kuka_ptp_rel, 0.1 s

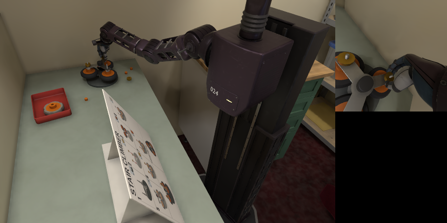R joints -5 57 63 52 12 -70 27, 168 -778 103, 0 1 -100, -5 -100 -1, 19, tips 10 24 103, 20 54 105, 5 57 105, -8 34 52, -17 33 48. Torso joints 708. Base. Camera 629 371 746, -47 -59 -65, -80 61 2

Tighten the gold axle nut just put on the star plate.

PTP_REL {A1 4.48, A2 1.53, A3 -4.00, A4 -4.28, A5 -4.11, A6 -1.70, A7 7.59}
GRIP(3.1)
SET_thumb({thumb_x 0.7, thumb_y -3.0, thumb_z 1.5})
SET_index({index_x 0.2, index_y 1.6, index_z 0.2})
SET_ring({ring_x 0.1, ring_y -0.1, ring_z -1.1})
